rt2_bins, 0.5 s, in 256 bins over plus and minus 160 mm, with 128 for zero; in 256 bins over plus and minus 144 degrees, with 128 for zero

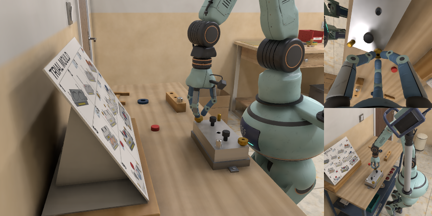R 290 82 97, 0 0 -100, 99 -10 0, 13, tips 0 -14 147, 13 7 147, -12 7 146. Base. Camera 562 871 428, -17 -92 -36, -98 18 0

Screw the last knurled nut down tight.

0 128 128 128 128 128 184 232 128 128 128 128 128 128 128 128 128 128 128 128
